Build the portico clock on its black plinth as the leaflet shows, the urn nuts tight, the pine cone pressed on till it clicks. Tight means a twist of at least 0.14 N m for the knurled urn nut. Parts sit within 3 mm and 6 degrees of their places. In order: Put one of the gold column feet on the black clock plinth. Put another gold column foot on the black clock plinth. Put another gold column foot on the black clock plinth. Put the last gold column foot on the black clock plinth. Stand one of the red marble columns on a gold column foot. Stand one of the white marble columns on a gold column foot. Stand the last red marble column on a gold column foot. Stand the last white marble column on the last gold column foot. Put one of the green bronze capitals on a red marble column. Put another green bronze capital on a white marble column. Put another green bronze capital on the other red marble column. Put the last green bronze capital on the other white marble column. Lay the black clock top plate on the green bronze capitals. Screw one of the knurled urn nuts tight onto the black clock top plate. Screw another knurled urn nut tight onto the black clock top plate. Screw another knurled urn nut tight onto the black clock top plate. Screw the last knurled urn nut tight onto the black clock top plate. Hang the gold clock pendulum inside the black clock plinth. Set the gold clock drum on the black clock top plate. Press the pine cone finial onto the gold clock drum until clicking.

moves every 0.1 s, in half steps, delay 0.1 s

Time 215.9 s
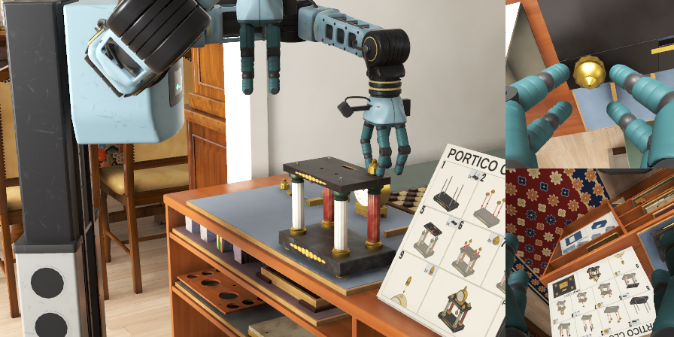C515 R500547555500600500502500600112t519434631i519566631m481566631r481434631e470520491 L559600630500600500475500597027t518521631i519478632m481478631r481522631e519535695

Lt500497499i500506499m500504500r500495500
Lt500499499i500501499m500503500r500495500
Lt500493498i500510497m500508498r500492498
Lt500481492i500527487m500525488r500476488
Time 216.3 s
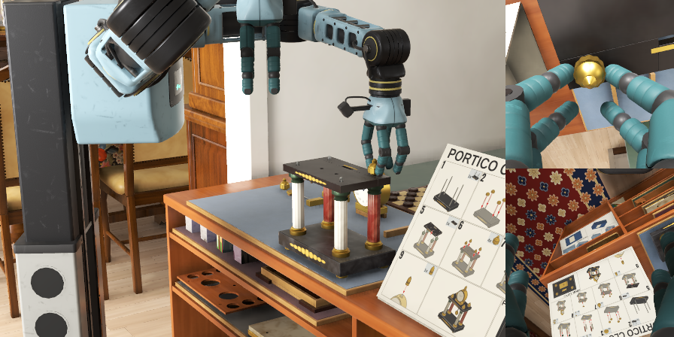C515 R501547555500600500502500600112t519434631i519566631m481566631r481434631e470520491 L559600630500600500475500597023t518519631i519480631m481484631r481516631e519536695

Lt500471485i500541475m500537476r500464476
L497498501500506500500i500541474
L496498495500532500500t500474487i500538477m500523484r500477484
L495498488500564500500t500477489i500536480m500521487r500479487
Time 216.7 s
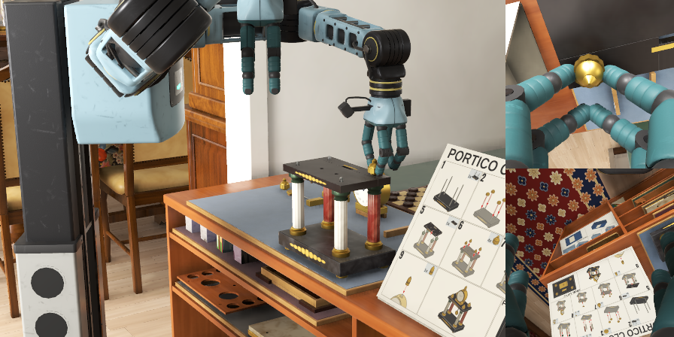C515 R501547555500600500502500600112t519434631i519566631m481566631r481434631e470520491 L559600630500600500477500597017t518516630i519483631m481496626r481505626e519536695

L492498485500598500500t501478490i500534481m500519488r500480488
L490498481500618500500i500533482m500518489r500482489
L487498482500630500500t501479491i500532483r500482490e505494482
L483498484500634500500t500479491m500517490r500483490e504498488
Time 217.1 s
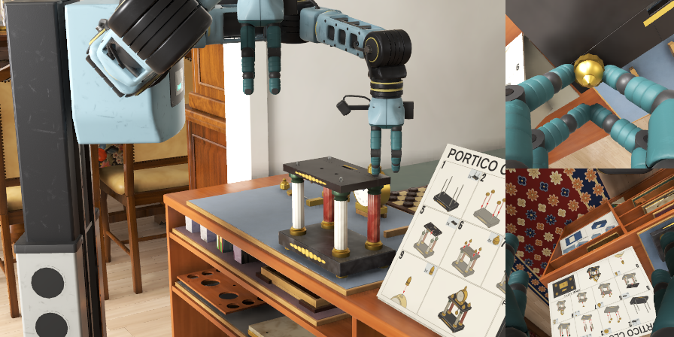C515 R501547554500600500502500600112t519434631i519566631m481566631r481434631e470520491 L559600627500600500535500594018t519516630i519482631m481495626r481506626e520536693

L480498487500634500500t500480492i500531484e502498492
L479498489500634500500m500516491r500484491
L477498492500634500500t500481492i500530485m500515491r500485491
L477498497500634500500i500529486m500514492r500486492
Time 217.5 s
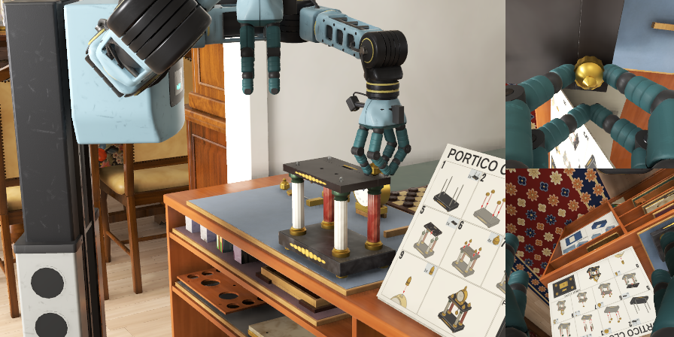C515 R501547554500600500502500600112t519434631i519566631m481566631r481434631e470520491 L556600625500600500592500538018t519516630i519483631m481495626r481506627e520536692

L476498503500632500500t499482492i500528486
L476498507500632500500t499482493i500527487m500513493r500487493
L478498511500632500500
L481498515500634500500t500483493
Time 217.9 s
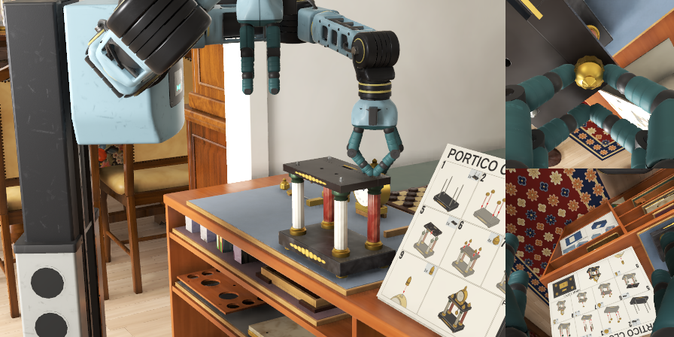C515 R501547554500600500502500600112t519434631i519566631m481566631r481434631e470520491 L552600625500600500591500458018t519516631i519482631m481495627r481506627e519536694

L483498518500634500500
L487498520500632500500i500526488m500512494r500488494
L492498523500632500500
L497498523500632500500e492494519
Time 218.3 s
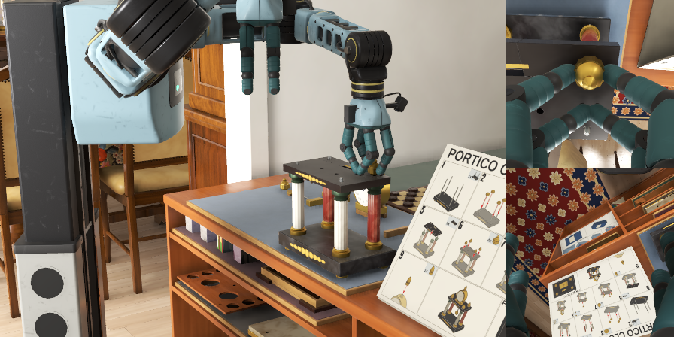C515 R500547554500600500502500600112t519434631i519566631m481566631r481434631e470520491 L550600628500600500532500405018t519516631i519482631m481495627r481506627e518537697

L501498523500634500500
L504498522500634500500
L509498521500632500500t500484494i500525488m500511494r500489494
L513498518500632500500
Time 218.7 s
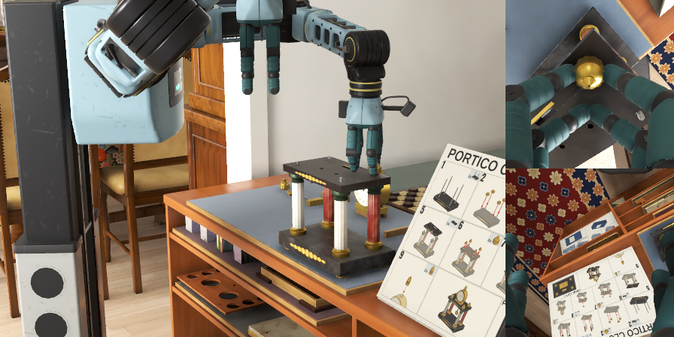C515 R500546555500600500502500600112t519434631i519566631m481566631r481434631e470520491 L550600631499600500452500412018t519516631i519482631m481495627r481506627e517536700

L515498515498632499500
L517498511498634499500i501525489
L519498506498634499500
L520498502501634498500e506498489
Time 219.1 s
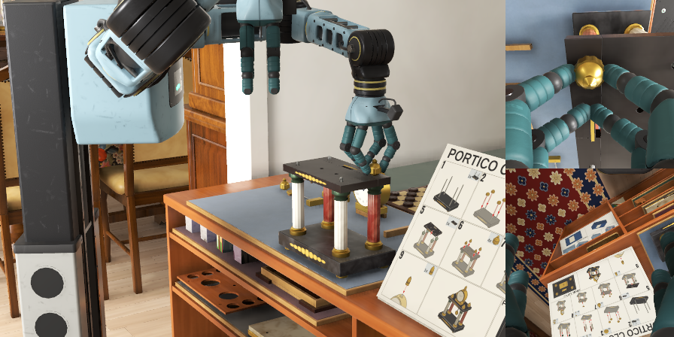C515 R500546555500600500502500600112t519434631i519566631m481566631r481434631e470520491 L553600634499600500403499475018t519517631i519482631m481495627r481506627e517537701

L520498497501632498500t499485494i501524489m500510495r500490495e506498485
L517498493501630498500e505498482
L515498492500618500500e507500483
L512498491500602500500e506502485
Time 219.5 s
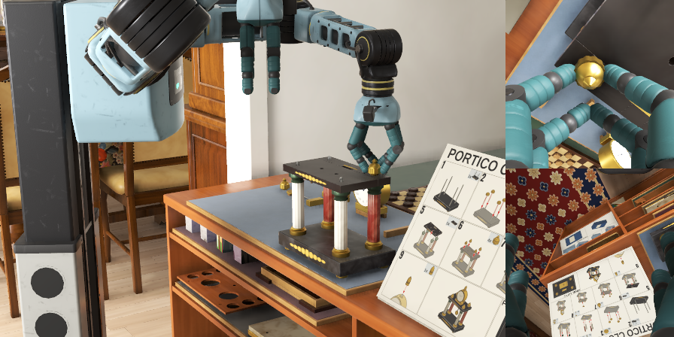C515 R500547555500600500502500600112t519434631i519566631m481566631r481434631e470520491 L557600633500600501415500553018t518517631i519482631m481495627r481506627e518537698

L506498494500566500500t500485494i501523490m500509495e504500488
hold
hold
Lt500489497i501517494m500503499r500497499
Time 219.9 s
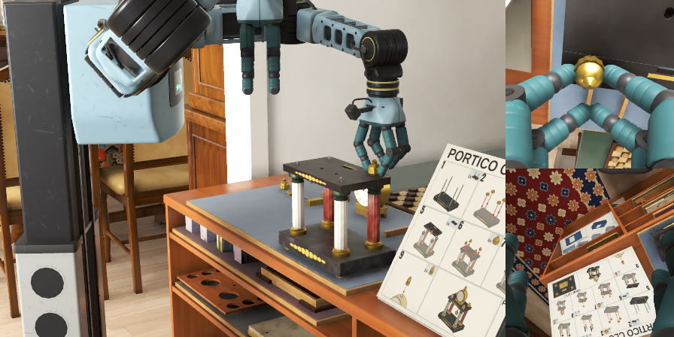C515 R501547555500600500502500600112t519434631i519566631m481566631r481434631e470520491 L558600632500600501440499580018t518517631i519482631m481495627r481506627e518537697

Lt500493498i501511496m500498501r500502501
Lt500495498i501509497
L497500501500496500500t500498499i500503499m500501500r500499500
L496500503500488500500t500501500i500499500m500501499r500499499
L494498506498462499500t500502500i500497500m500498500r500502500
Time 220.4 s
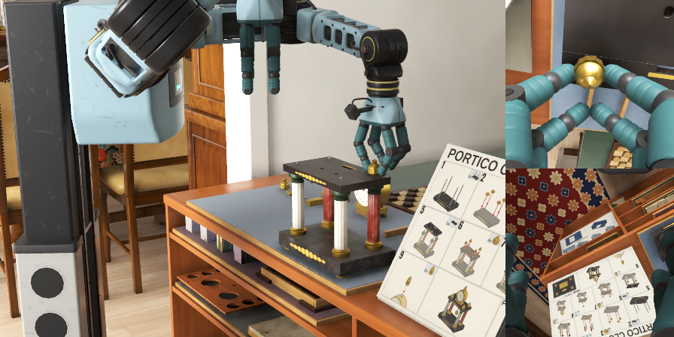C515 R500546555500600500502500600112t519434631i519566631m481566631r481434631e470520491 L558600632500600501439499579021t518518631i519481631m481493628r481508628e518537697

L491498509498434499500t500504500i500495500m500496500r500504500
L485500510500404500500t500507500i500493500m500488502r500511502
L479500509500384500500i500496500m500487503r500512503
L478500506500372500500t500502500i500499500m500488503r500511503
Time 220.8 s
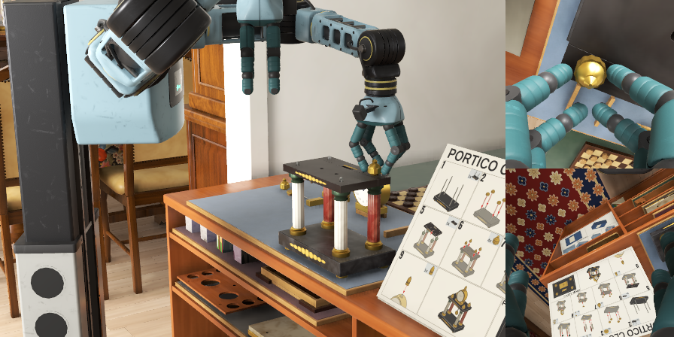C515 R500547555500600500502500600112t519434631i519566631m481566631r481434631e470520491 L556600633500600500412500547032t518524631i519476631m481487629r481514629e518537699

L478498504500368500500r500508502
L478498499500368500500m500495501e497494505
L477498497500368500500e499492502
L480498491500368500500
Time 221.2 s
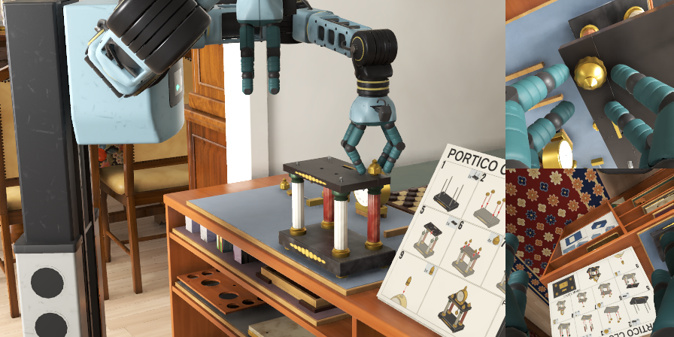C515 R500546555500600500502500600112t519434631i519566631m481566631r481434631e470520491 L553600634500600500405500468033t518525631i519476631m481477631r481523631e517536700

L482500488500368500500r500501500
L485500485498368499500
L487500482498368499500
L493500480500368500500
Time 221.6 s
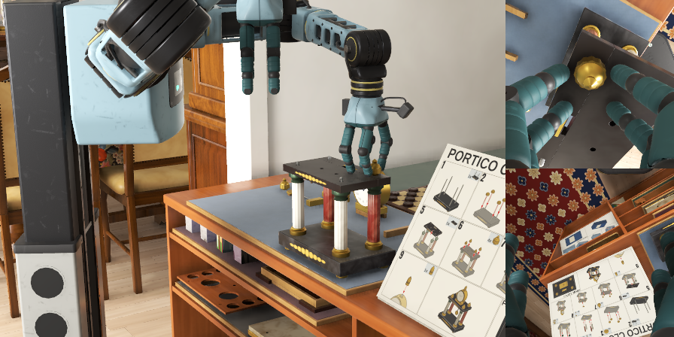C515 R500547555500600500502500600112t519434631i519566631m481566631r481434631e470520491 L550600631500600500458500409033t518524631i519476631m481476631r481524631e517536700

L495500479500368500500
L502498480500368500500e507498483
L505498482500368500500e507494479
L509498484500368500500
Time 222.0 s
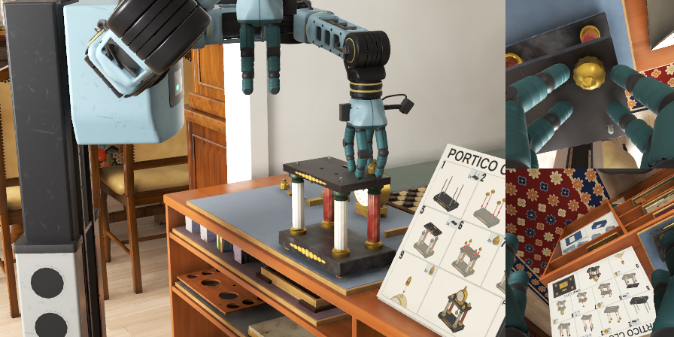C515 R501546555500600500502500600112t519434631i519566631m481566631r481434631e470520491 L550600627500600500537500407033t518524631i519476631m481476631r481524631e519536696

L512500486500368500500
L516498491498368499500
L517498493498368499500
L517500498500368500500
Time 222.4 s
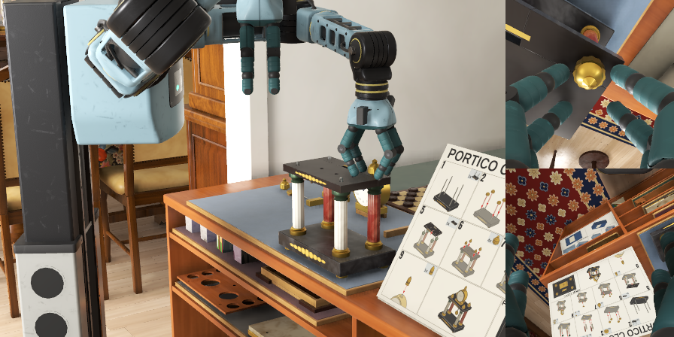C515 R501547555500600500502500600112t519434631i519566631m481566631r481434631e470520491 L553600625500600500593500463033t518524631i519476631m481476631r481524631e520536693

L519500503500368500500
L517500507500368500500
L518498510501368498500
L516498513500368500500e500496500
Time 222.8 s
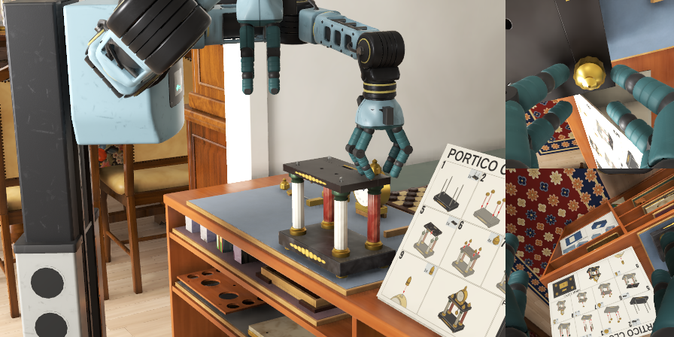C515 R501547555500600500502500600112t519434631i519566631m481566631r481434631e470520491 L556600625500600500590500543033t518524631i519476631m481476631r481524631e520536692

L514498517500368500500e499492502
L507500520500368500500
L504500522500370500500
L500498521500382500500
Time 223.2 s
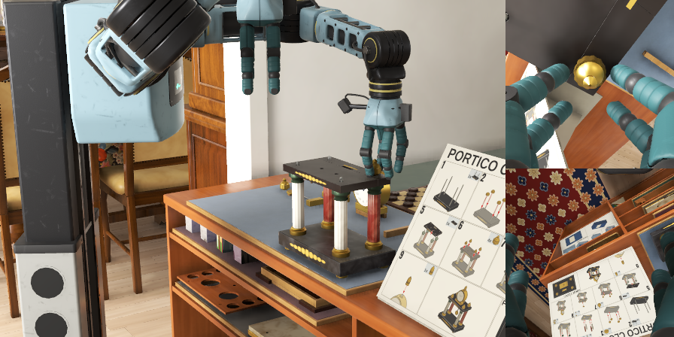C515 R500547555500600500502500600112t519434631i519566631m481566631r481434631e470520491 L559600628500600500531500595033t518524631i519476631m481476631r481524631e520535693

L499498518500400500500
L498498512500436500500
L496498507500468500500
hold
